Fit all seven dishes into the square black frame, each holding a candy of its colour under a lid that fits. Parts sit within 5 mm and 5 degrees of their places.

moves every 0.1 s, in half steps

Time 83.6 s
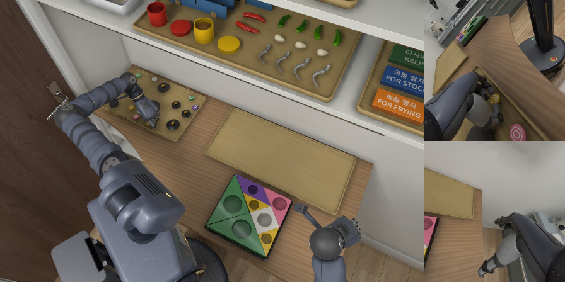C559 R578741312500600500584500554096t515488623i521606624m504606625r487607622l472604602e557721223 L418804456500600500432500573012t518473607i518436608m506456574r490460566l479461559e365730415

Lt500496498i501504497m500500497r500500497l501500497
Ll501499497
Lt500495499i500505499m500500497r500500497
Lm500500497r500500497l501500498
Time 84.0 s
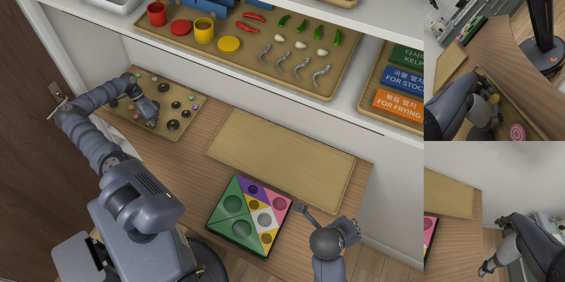C559 R578741312500600500584500554096t515488623i521606624m504606625r487607622l472604602e557721223 L418804456500600500432500573011t518472606i518436607m506456571r490460563l479460556e365730415

Li501506498m500500497l500500498
Lm500500497r500500497l500500498
L500488500
L500464500m500500497r500499497l500499498
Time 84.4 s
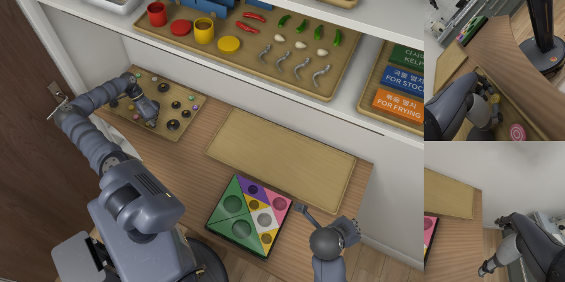C559 R578741312500600500584500554096t515488623i521606624m504606625r487607622l472604602e557721223 L418803456500600500432500573011t517472607i518436608m506456567r490460560l479460554e365730414

L506442494
L517432483m500500497r500499498l500499498e486508483
L541442462e489510486
L572464437m500499498r500499499l500499499e492506489
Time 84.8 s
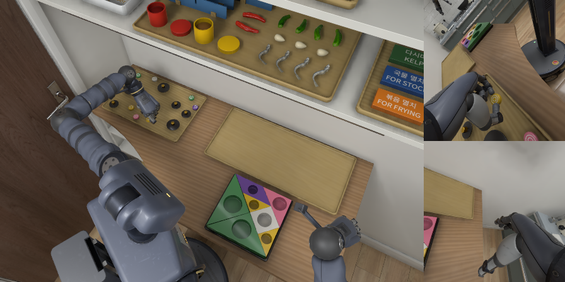C559 R578741312500600500584500554096t515488623i521606624m504606625r487607622l472604602e557721223 L422790452500600501432500573011t517472607i518436608m506456564r490459557l478459552e362731411

L591480418
L597484413
L597488413r499499499
L597490413e524490527
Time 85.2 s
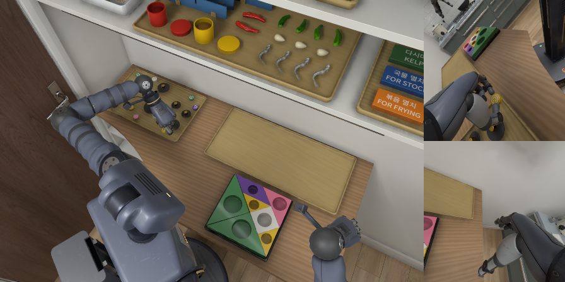C559 R578741312500600500584500554096t515488623i521606624m504606625r487607622l472604602e557720222 L443786434499600501432499573011t517472607i518436608m506455563r490458557l478458551e363729413

L597492413e537488537
L598494414e545476545
L598498411e562466554
L598500411
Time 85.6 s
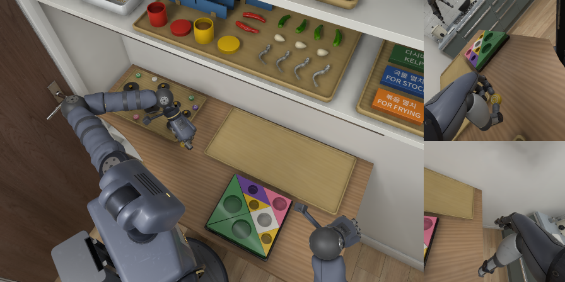C559 R578741312500600500584500554096t515488623i521606624m504606625r487607622l472604602e557721223 L464785415499600501432499573011t517472607i518436608m506455563r490458556l478458551e374724423

L598502414
L599504413
L598506411
L598508411
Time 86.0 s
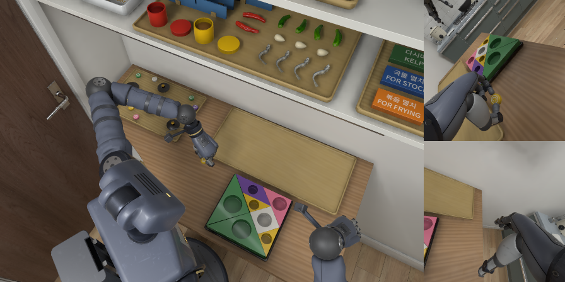C559 R578741312500600500584500554096t515488623i521606624m504606625r487607622l472604602e557721223 L485785396499600500432499573011t517472607i518436608m506455563r490458556l478458551e397716435

L599510413e654470528
L599514413e660470514
L599516413
L599518413
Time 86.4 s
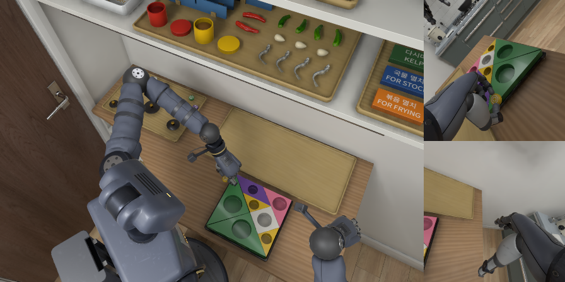C559 R578741312500600500584500554096t515488623i521606624m504606625r487607622l472604602e557720223 L506788377499600500432499573011t517472607i518436608m506455563r490458556l478458551e431710438

L595520417
L591520421e633502458
L577518433
L557514449
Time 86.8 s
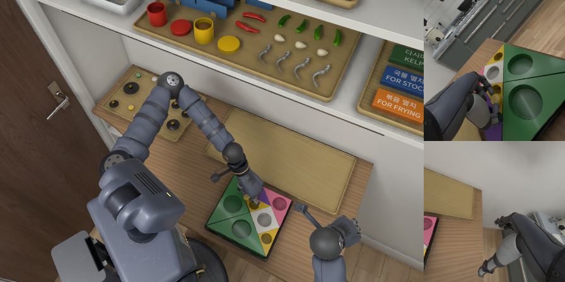C559 R578741312500600500584500554096t515488623i521606624m504606625r487607622l472604602e557720222 L524792360499600500432499573011t517472607i518436608m506455563r490458556l478458551e459711431

L536508470
L517504489
hold
hold
